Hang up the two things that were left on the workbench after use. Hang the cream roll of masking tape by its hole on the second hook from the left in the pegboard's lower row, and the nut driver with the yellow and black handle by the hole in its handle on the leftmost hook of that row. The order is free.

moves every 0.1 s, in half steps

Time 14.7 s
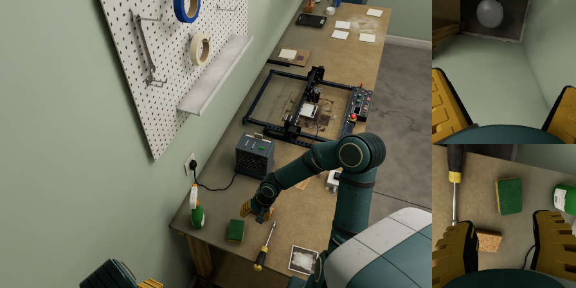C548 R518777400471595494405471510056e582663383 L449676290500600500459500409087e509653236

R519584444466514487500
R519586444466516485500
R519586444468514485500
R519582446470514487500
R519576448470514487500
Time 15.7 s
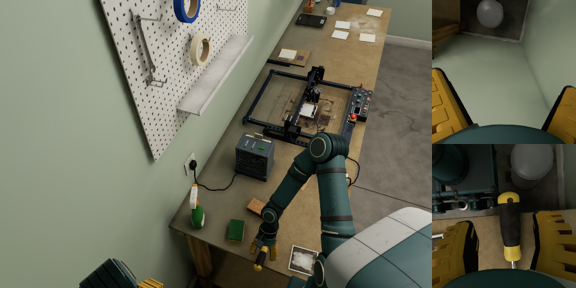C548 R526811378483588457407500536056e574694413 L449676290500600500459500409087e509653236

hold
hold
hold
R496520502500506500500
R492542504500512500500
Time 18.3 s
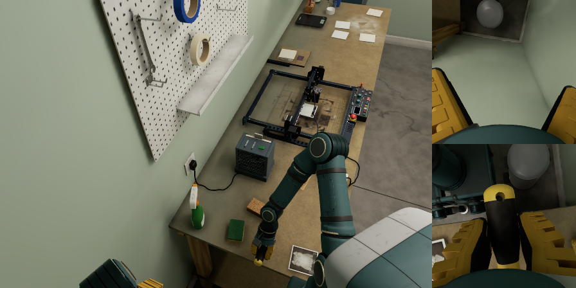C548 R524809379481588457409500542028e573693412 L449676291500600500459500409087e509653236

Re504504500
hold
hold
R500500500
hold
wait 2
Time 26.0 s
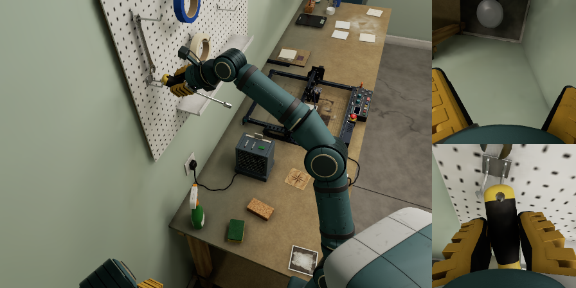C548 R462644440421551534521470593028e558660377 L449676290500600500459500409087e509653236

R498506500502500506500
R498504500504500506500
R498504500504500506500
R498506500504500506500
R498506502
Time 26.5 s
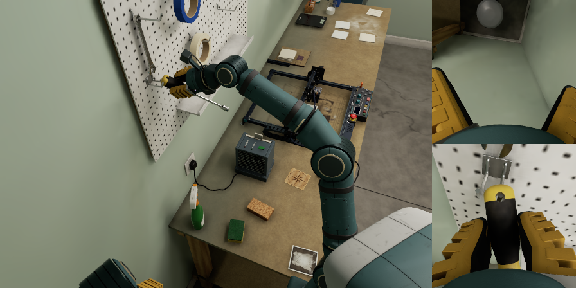C548 R461646440418545536523468592028e562659376 L449676290500600500459500409087e509653236

R498504502
R498504502500500500500
hold
hold
R498504502500500498527
hold
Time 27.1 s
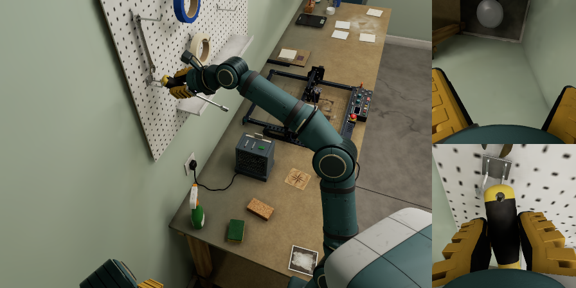C548 R461646440417544536523468592028e563659376 L450676290500600500459500409087e509653236

hold
hold
R498504502498500498500
hold
R502496498
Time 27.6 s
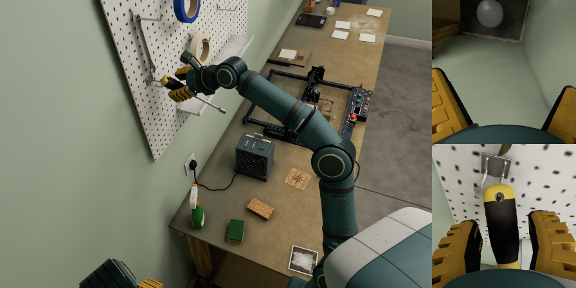C548 R460647440418545536523469592050e562659376 L449676291500600500459500409087e509653236

R514484492
R528470487
R538458481
R542454479500500500538
R544448479
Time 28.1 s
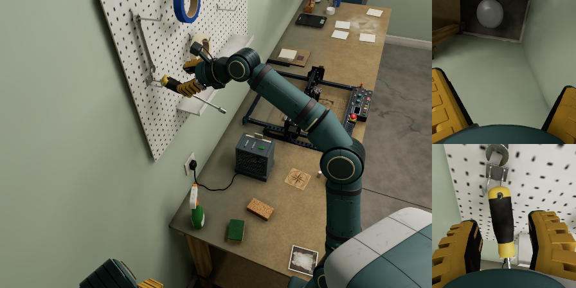C548 R469637436418544536523469592050e567657373 L449676290500600500459500409087e509653236

R544444479
R542444481
R534456485
R518476490
hold
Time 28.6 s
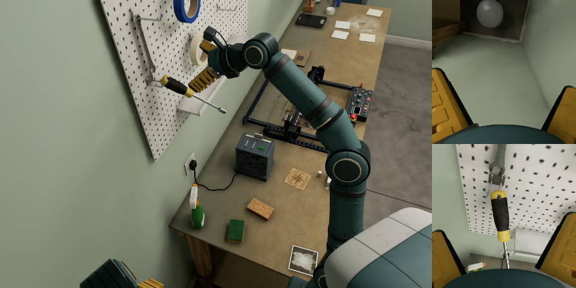C548 R478626432418544536523469592087e569656371 L449676290500600500459500409087e509653236

hold
hold
hold
hold
hold
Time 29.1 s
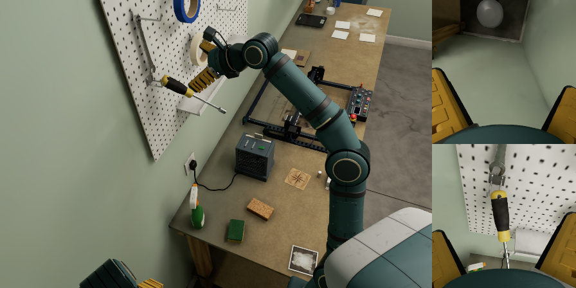C548 R478627432418545536523469592087e569656371 L449676290500600500459500409087e509653236

hold
hold
hold
hold
hold
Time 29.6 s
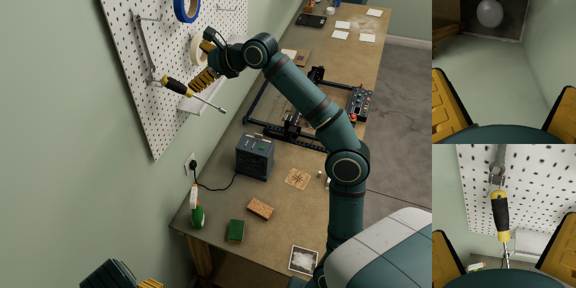C548 R478627432418545536523469592087e569656371 L449676290500600500459500409087e509653236

done
